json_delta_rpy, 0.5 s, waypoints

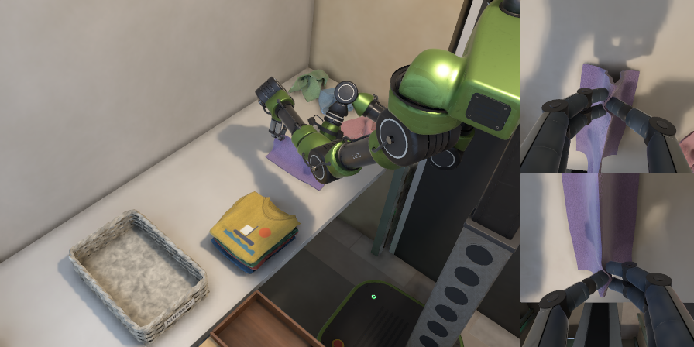R 435 -83 914, 0 0 -100, 3 -100 0, 0, tips 0 -7 142, 12 7 144, -12 7 144. L 620 -78 913, 0 -1 -100, 3 -100 1, 0, tips 0 7 142, 12 -7 144, -12 -7 144. Base. Camera -140 978 2050, 44 -54 -72, -77 -64 1

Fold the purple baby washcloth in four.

{"right": {"position": {"x": 26.9, "y": -53.7, "z": 21.4}, "rotation": {"roll": -7.5, "pitch": -5.3, "yaw": 11.0}, "thumb": {"thumb_x": 0.0, "thumb_y": 21.9, "thumb_z": -13.9}, "index": {"index_x": 0.0, "index_y": -17.7, "index_z": -8.9}, "middle": {"middle_x": 0.0, "middle_y": -17.5, "middle_z": -8.9}}, "left": {"position": {"x": 12.4, "y": -12.8, "z": 22.0}, "rotation": {"roll": -3.9, "pitch": -1.0, "yaw": 13.4}, "thumb": {"thumb_x": 0.0, "thumb_y": -21.8, "thumb_z": -13.8}, "index": {"index_x": 0.0, "index_y": 17.2, "index_z": -8.8}, "middle": {"middle_x": 0.0, "middle_y": 17.5, "middle_z": -8.9}}, "base": {"forward": 0.0, "left": -0.1, "turn_left": 0.0}}
